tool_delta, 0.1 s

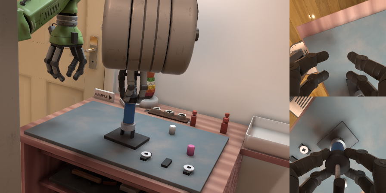R -11 281 854, 0 100 0, -33 0 94, 20, tips 18 -18 145, 18 18 145, -18 18 146, -18 -18 145. L -215 257 927, 0 100 0, 71 0 71, 30, tips 19 23 146, 18 -23 147, -18 -23 146, -18 23 147. Base. Camera 429, 3 31 95, 99 -10 0

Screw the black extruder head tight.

R500498502500500558485t499509497i500488495m500486495r500513496 L500500500500500500501t500501500i500500500m500500500r500499499 B500500500
